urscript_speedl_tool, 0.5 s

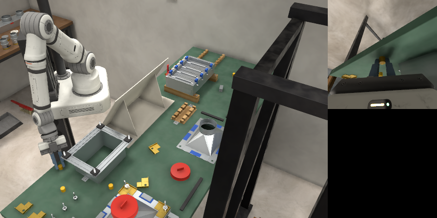R -463 1031 856, 23 86 -45, 89 0 46, 17. Base. Camera 1051, -1 64 77, 100 1 0

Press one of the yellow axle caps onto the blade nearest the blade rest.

speedl(in_tool([-0.028, 0.001, -0.049, 0.00, 0.00, 0.00]), a=5)
rq_move(254)
set_base([0.000, 0.000, 0.000])
